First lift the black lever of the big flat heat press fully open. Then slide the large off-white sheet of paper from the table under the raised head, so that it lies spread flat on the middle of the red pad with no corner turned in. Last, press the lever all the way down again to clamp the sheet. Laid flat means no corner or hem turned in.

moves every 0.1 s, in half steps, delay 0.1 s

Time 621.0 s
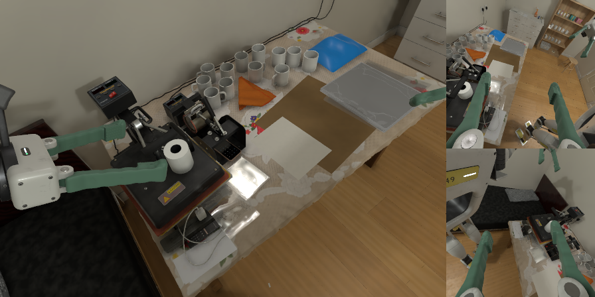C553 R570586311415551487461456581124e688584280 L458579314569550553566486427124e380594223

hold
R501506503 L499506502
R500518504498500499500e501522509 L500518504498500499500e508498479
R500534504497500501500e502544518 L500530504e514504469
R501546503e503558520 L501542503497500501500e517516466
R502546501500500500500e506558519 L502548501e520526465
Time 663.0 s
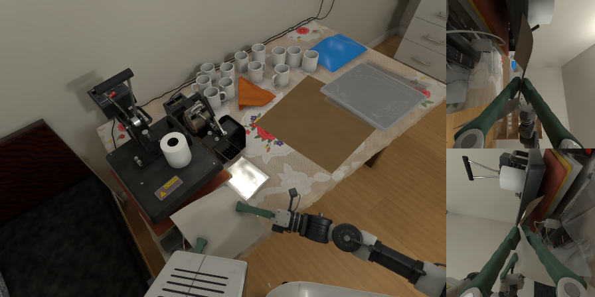C553 R488703341406501533512594533001e621687270 L460708316535501594519402494001e391648228

hold
hold
hold
hold
hold
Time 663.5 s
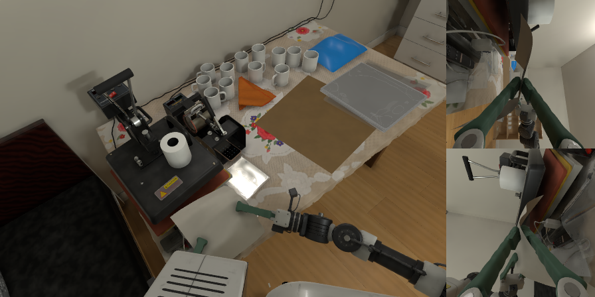C553 R488703341406501533512594533001e621687270 L460708316535501594519402494001e391648228

hold
hold
hold
hold
hold
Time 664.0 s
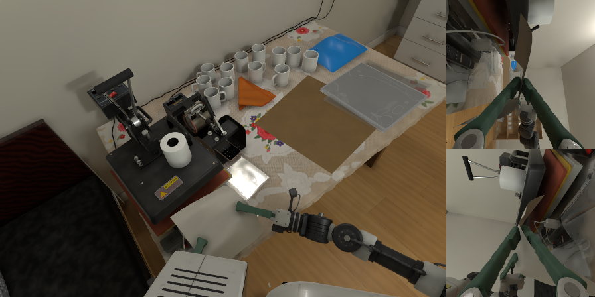C553 R488703341406501533512594533001e621687270 L460708316535501594519402494001e391648228

hold
hold
hold
hold
hold
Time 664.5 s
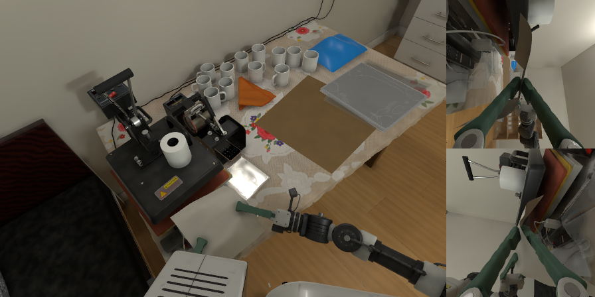C553 R488703341406501533512594533001e621687270 L460708316535501594519402494001e391648228

hold
hold
hold
hold
hold
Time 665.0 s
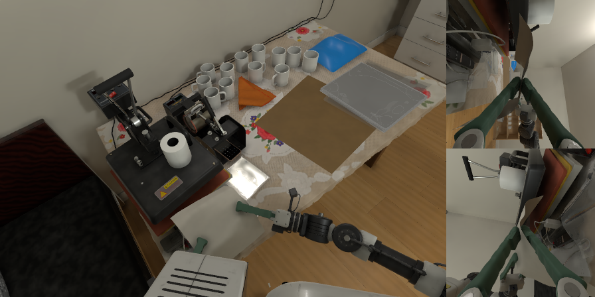C553 R488703341406501533512594533001e621687270 L460708316535501594519402494001e391648228

hold
hold
hold
hold
hold
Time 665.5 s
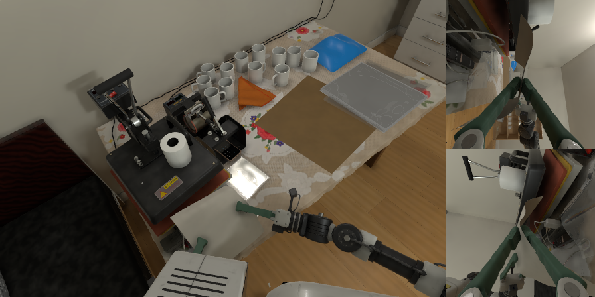C553 R488703341406501533512594533001e621687270 L460708316535501594519402494001e391648228

hold
hold
hold
hold
hold
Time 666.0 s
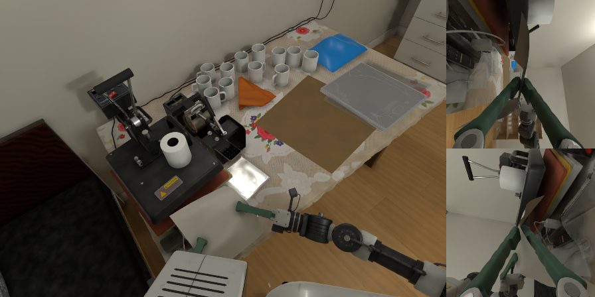C553 R488703341406501533512594533001e621687270 L460708316535501594519402494001e391648228

hold
hold
hold
hold
hold
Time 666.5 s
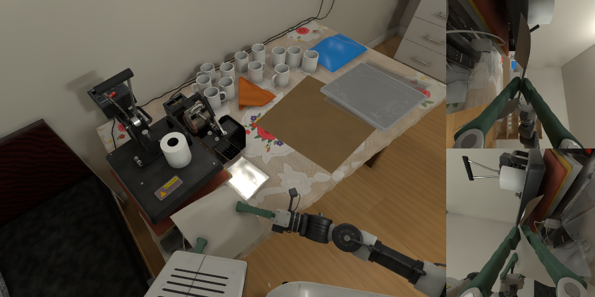C553 R488703341406501533512594533001e621687270 L460708316535501594519402494001e391648228

Re506494507
Re510488514
Re513486518
R502504501501500498500 L500504500
R502506501503502497500 L500512500503500499500
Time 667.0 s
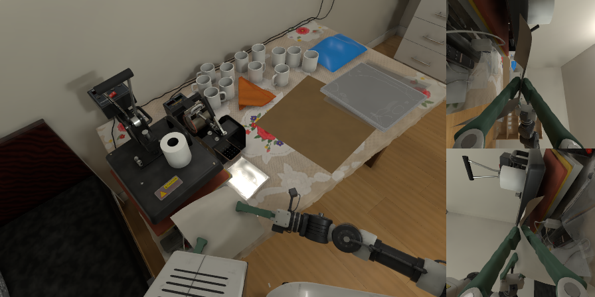C553 R488704341406501533512594533001e623685272 L460708316535501594519402494001e391648228

R499508502506502496500 L497518501506500496500
R499512502506502496500 L495524502507502494500
R499514504507502494500 L496524505507502494500
R499514504507502494500 L496526505506502496500
R495512507504500495500 L493524506504500495500
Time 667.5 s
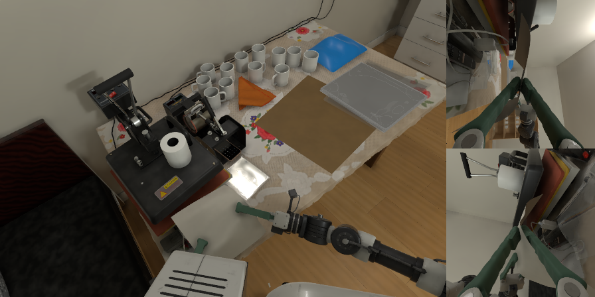C553 R488707342406503535517591537001e622685272 L460713317537495593515402489001e396656225

R492510510501500496500 L489518511501500496500
R487508517 L485512516
R483506521499500497500 L480508518498500499500
R480504524497500497500 L480504520494498498500
R480504524493500497500 L480502520493498497500e486486520
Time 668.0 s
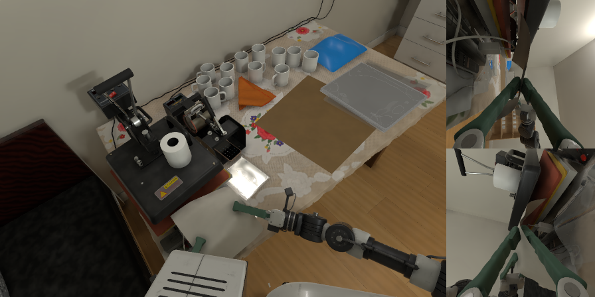C553 R484709345406505535519591538001e617683276 L456717321537493593512401488001e397658226

R480506524490500498500 L480500520493500497500e483482521
R482508525488500498500 L479500522490500498500
R483508523489500496500 L480500518488498498500
R484506520491500496500e481480523 L484500515488498498500
R491504514493500497500e489484517 L488500508492500499500
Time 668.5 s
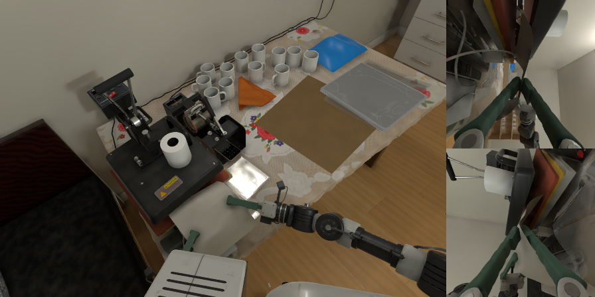C553 R479711352406510534521593530001e609678281 L451717327536500593510401497001e393652231

Re497492507
L498500499
hold
hold
hold
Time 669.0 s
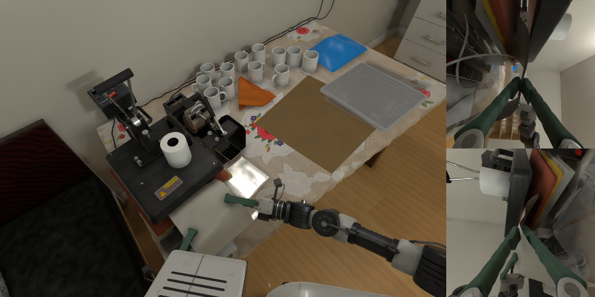C553 R478711353406512533522594528001e608677282 L450717327536503593510400499001e392651232

hold
hold
R502498501 L498498499
Re507510503 Le494498504
Re512520507 L500498500e491500507
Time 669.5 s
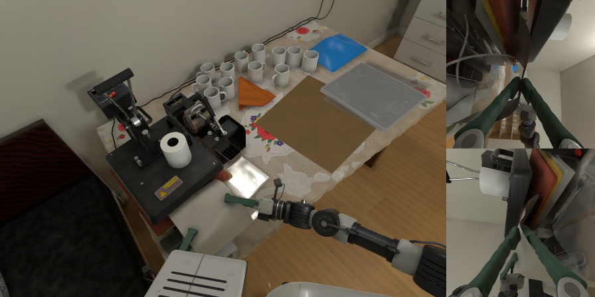C553 R478711353406512533522594528001e609678282 L450716328536503593510400499001e392651233

Re518528509 Le488504510
R501494503e519532512 Le487504512
Re519538512 Le485504516
Re519542512 Le485506518
Re518542513 L498496499e484506520
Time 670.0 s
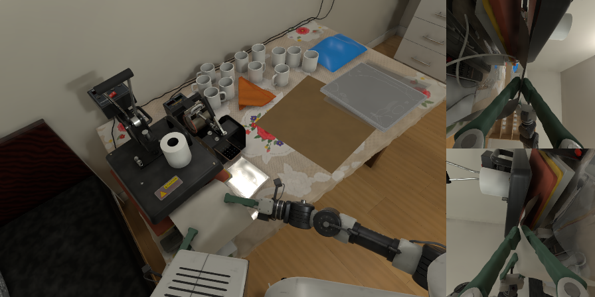C553 R478711353407512533522594527001e613687285 L450717328536503593510400500001e388652237

R502498501e517542513 Le486506520
Re515540512 Le488508521
Re512538513 L498500499e488508521
Re512536513 L498500499e490508522
R502500501e509530510 Le491508518
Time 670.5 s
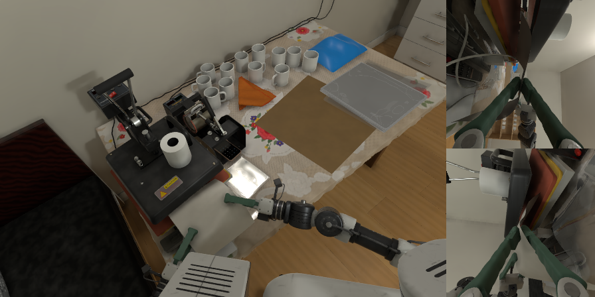C553 R478711353406512533522594527001e617698288 L450717328536503593510400500001e384653243

Re506524507 L501500498e494506515
Re504516506 Le496506509
R502502501 L499502497
hold
hold
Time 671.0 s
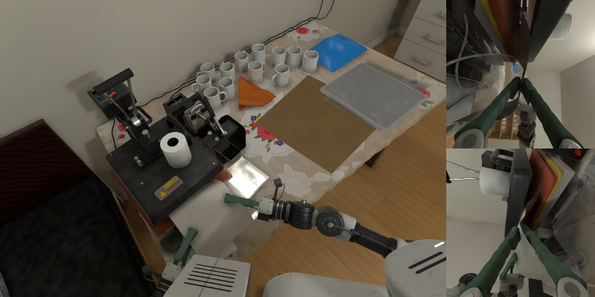C553 R478711353406512533522594528001e617702289 L451716328536503593510400499001e383654245

hold
hold
R500500500
Re508494514
Re514482525
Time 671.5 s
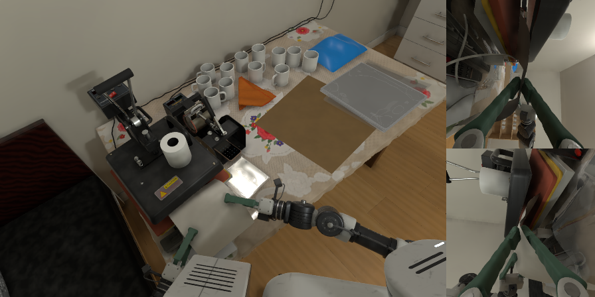C553 R478711353406512533522594528001e618701290 L450716328536503593510400499001e383654246

Re517476528
Re515472527
Re513472527
R501506503497500503500e506482517 L496504499497498503500
R499518502493500508500e496502499 L495508496493498508500
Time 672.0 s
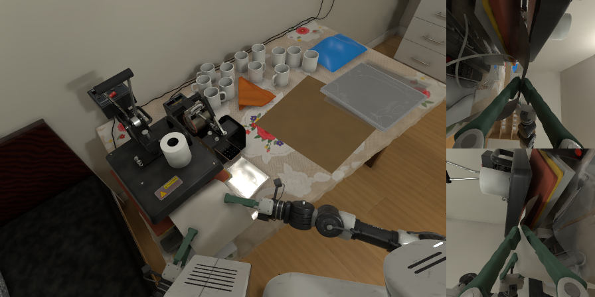C553 R478711353406512533521594528001e621695297 L450717327536503593510400499001e383654246

R495524502489500511500e486514486 L490508498490498509500
R491524507485500511500e477514487 L484506503487498506500
R485522516482500508500 L481504510487498501500
R480516524481500504500 L478502519489498496500
R479510528480500501500 L474500524491498490500
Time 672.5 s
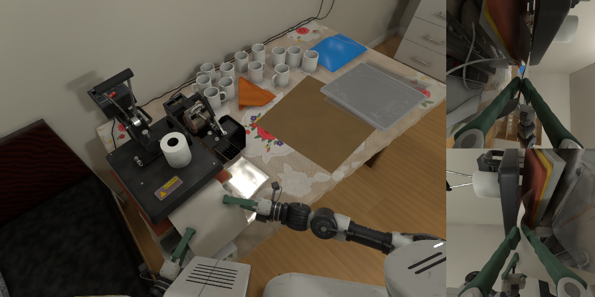C553 R475716355405508532513598516001e614696295 L447718329535514593514401509001e381646255

R478506530479502499500 L471500525493498485500
R478506530479502499500 L473502526494498483500
R478502530481502499500 L473502526496498483500
R479502528482502497500 L474502524496498483500
R482504525484502498500 L477500521497498484500
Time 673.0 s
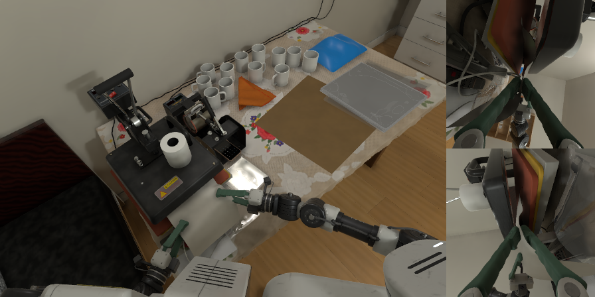C553 R469717362406513530513599498001e604692298 L441718336536514592500401515001e381643261

R489504517489502500500 L484500513498498489500
R496502509 L492502503
L496502499
hold
hold
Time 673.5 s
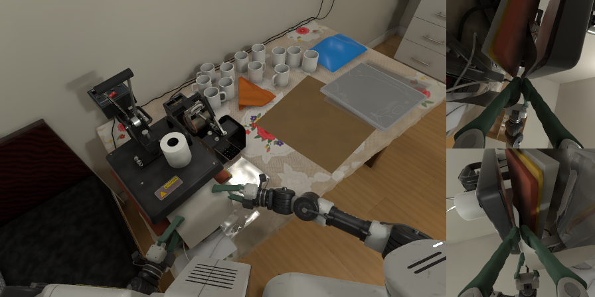C553 R466717365406515530513599492001e601690299 L438718339536512592493401516001e381643261

hold
hold
hold
hold
hold
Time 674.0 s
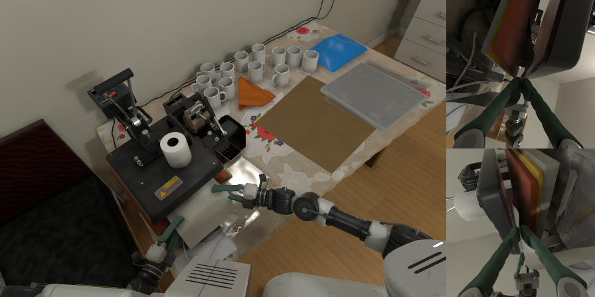C553 R466717365406515530513599492001e601690299 L438718339536512592493401516001e381643261

hold
hold
hold
hold
hold
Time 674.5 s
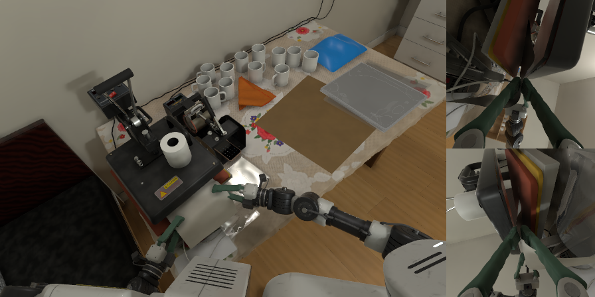C553 R466717365406515530513599492001e601690299 L438718339536512592493401516001e381643261

hold
hold
hold
hold
hold
L499502497500500500528
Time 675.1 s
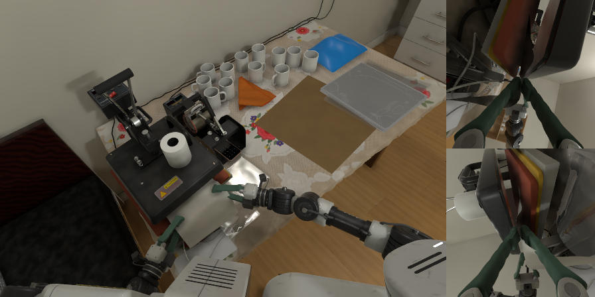C553 R466717365406515530513599492001e601690299 L438718339536512592493401516001e381643261

hold
R504502501498500499500
hold
hold
hold
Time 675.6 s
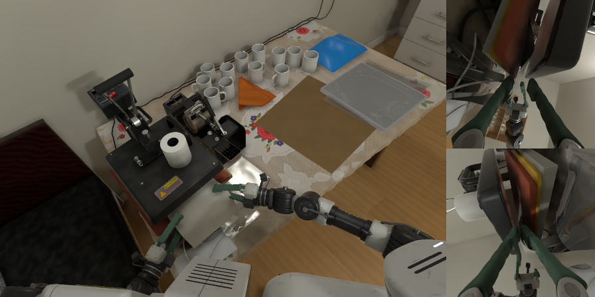C553 R467718365406516530514599491001e601690299 L438718339536512592493401516029e381643261

L508498490500498500500
L528496466502494501500
L547494445502490501500e504538427
R499500497 L554492437504488501500e509546397
L551488438504488500500e517546387
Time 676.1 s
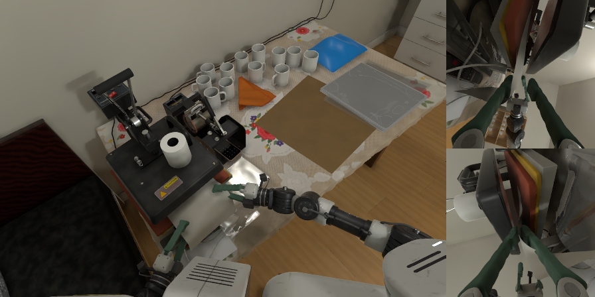C553 R467718365406516530514599491001e601690299 L446717329530511595493401514029e382650247

L551488438504488500500
L553490439504488501500
R502500501 L555492440504490500500
L545492449503492499500
L524494471
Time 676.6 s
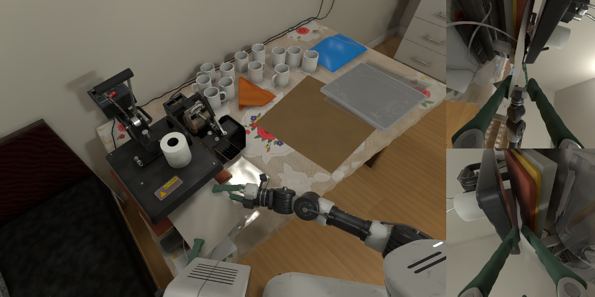C553 R467718365406516530514599491001e601690299 L460714313518508598492401510029e391662221

hold
hold
L499502502
hold
hold
